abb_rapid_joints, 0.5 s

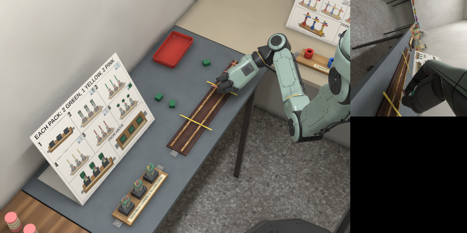R joints 57 16 84 61 -105 -134, 502 -284 50, 65 2 -76, 16 97 16, 0, tips 20 45 148, 23 65 150, 8 53 83, -14 50 74. Torso joints 676. Base. Camera 132 928 1449, 26 -57 -78, -90 -43 1
MoveAbsJ [57.0,16.3,84.4,60.9,-105.3,-133.6], vmax, fine, tool0;
g_MoveTo 0.0;
Set_thumb [19.6,45.4,148.2];
Set_index [22.6,65.2,149.8];
Set_middle [8.1,52.7,82.8];
Set_ring [-13.6,49.6,73.8];
Set_torso [675.8];
Set_base [0.0,0.0,0.0];

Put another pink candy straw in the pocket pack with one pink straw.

MoveAbsJ [53.9,15.0,88.1,60.2,-105.2,-125.0], vmax, fine, tool0;
g_MoveTo 0.2;
Set_thumb [20.1,47.7,147.7];
Set_index [23.0,62.4,148.9];
Set_middle [8.1,52.6,83.3];
Set_ring [-13.6,49.6,73.7];
